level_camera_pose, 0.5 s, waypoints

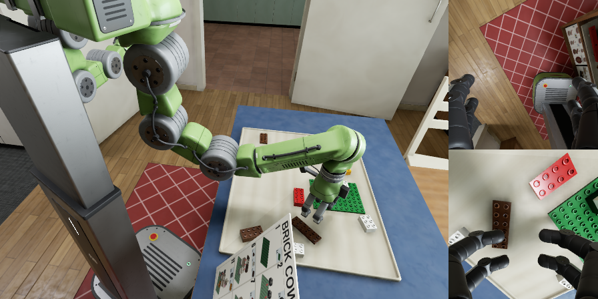R 282 651 492, 1 100 0, 70 -1 72, 41, tips 18 -30 132, 18 27 131, -18 26 131, -18 -27 131. L -349 583 1234, 0 100 0, 81 0 -59, 126, tips 18 74 147, 18 -74 147, -18 -74 147, -18 74 147. Base. Camera 1580, 1 65 76, 100 -1 0
R571663373501600500570499572041t500500500i500500500m500500500r500500500 L413646559500600500581500441126t500500500i500500500m500500500r500500500 B500500500

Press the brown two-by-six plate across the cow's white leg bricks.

R563670367501600500579499561039t500503499m500501500
